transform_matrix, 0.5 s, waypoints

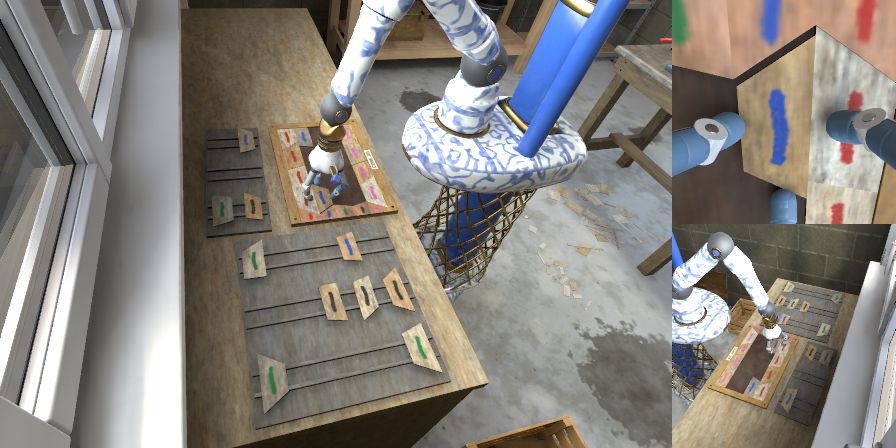R 477 72 17, 9 5 -99, 86 -50 5, 59, tips 0 -35 146, 32 19 147, -34 20 146. Base. Camera 703 814 781, -23 -61 -76, -96 25 10
matrix: 0.496 0.864 0.088 0.477 0.864 -0.501 0.050 0.072 0.087 0.051 -0.995 0.017; gripper: 0.059; thumb: 0.000 -0.035 0.146; index: 0.032 0.019 0.147; middle: -0.034 0.020 0.146
base: 0.000 0.000 0.000

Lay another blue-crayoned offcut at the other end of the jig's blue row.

matrix: 0.497 0.863 0.088 0.477 0.864 -0.502 0.050 0.072 0.087 0.052 -0.995 0.016; thumb: 0.000 -0.036 0.147; index: 0.032 0.019 0.146; middle: -0.033 0.021 0.148
